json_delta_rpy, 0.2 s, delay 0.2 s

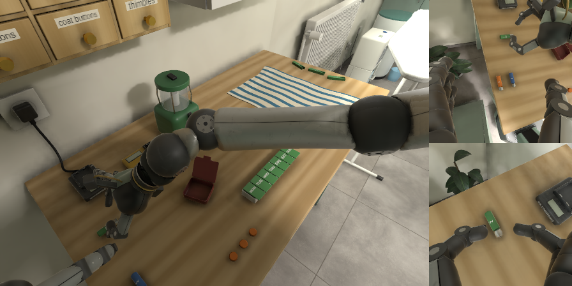R 691 199 43, 43 52 -74, 86 -48 17, 32, tips 0 -26 129, 23 103 129, 0 24 130, -23 103 129. L 558 308 176, 46 -31 -83, -30 -94 19, 126, tips 0 76 145, 23 -74 147, 0 -74 147, -23 -74 147. Camera 348 226 511, 48 -53 -70, -74 -67 0

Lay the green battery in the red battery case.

{"right": {"position": {"x": 0.9, "y": 1.7, "z": -5.4}}}
